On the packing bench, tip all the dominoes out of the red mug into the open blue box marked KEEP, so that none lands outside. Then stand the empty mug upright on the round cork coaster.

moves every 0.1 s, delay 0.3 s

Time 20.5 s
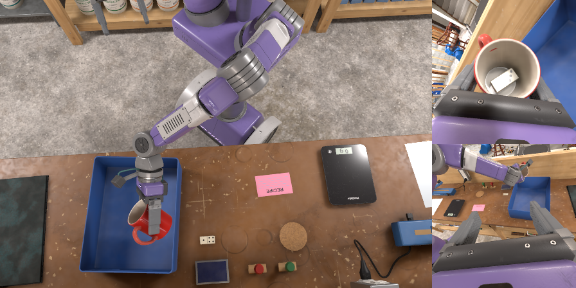C572 R443679390529546416405502468094e465633501 L452737273496549413459578546083e515670352

L490496498489502485500
L493496499489502485500
L496496500489503485500
L499496500489503485500
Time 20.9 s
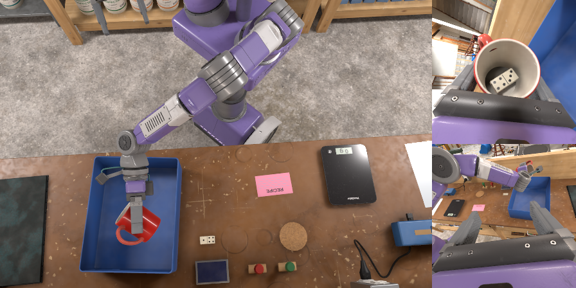C572 R443679390529546416405502468094e465633501 L445736272503535406481592534083e503677355

L501497500489502485500
L500497499489502485500
L500496500489502485500
L500496500488502485500
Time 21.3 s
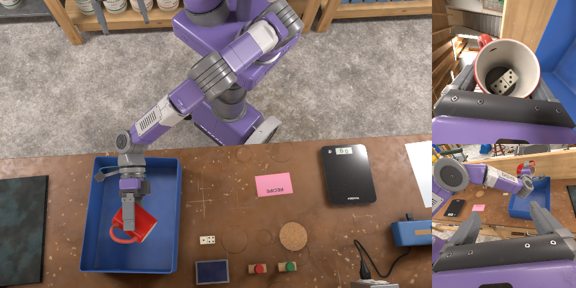C572 R443679390529546416405502468094e465633501 L444734271505518402505598518083e497682357

L500496500488502485500
L500497500488502486500
L499496500488503486500
L499496501488503485500
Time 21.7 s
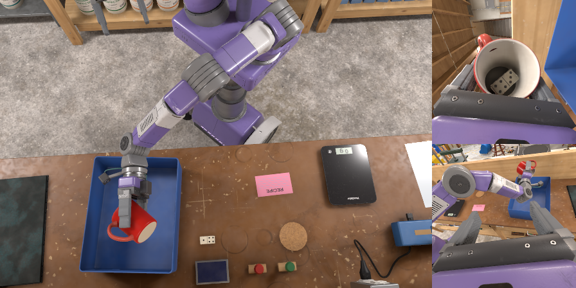C572 R443679390529546416405502468094e465633501 L444733271504501400525597502083e493687359

L499496501488502486500
L499496501489502487500
L499497501491501490500
L499498501494501494500
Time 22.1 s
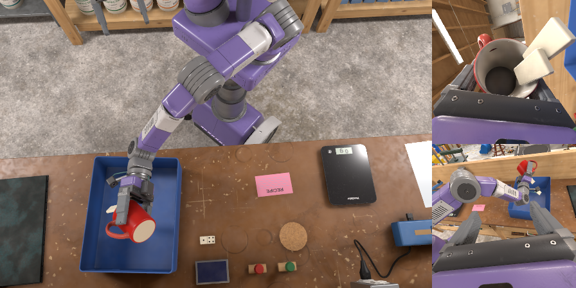C572 R443679390529546416405502468094e465633501 L443732271498480402548586482083e490691360

L500499500497501497500
hold
hold
hold
